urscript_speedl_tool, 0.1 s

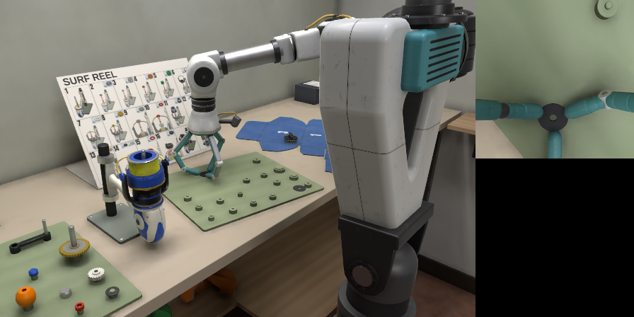R -83 501 1013, 0 100 1, -48 0 -88, 26, tips 0 -21 167, 16 9 167, -17 10 167. Camera 486, 0 39 92, 100 -1 0

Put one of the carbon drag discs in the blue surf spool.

speedl(in_tool([0.000, 0.000, 0.000, 0.00, 0.00, 0.00]), a=5)
rq_move(241)
set_thumb([0.000, 0.000, 0.000])
set_index([0.000, 0.000, 0.000])
set_middle([0.000, 0.000, 0.000])
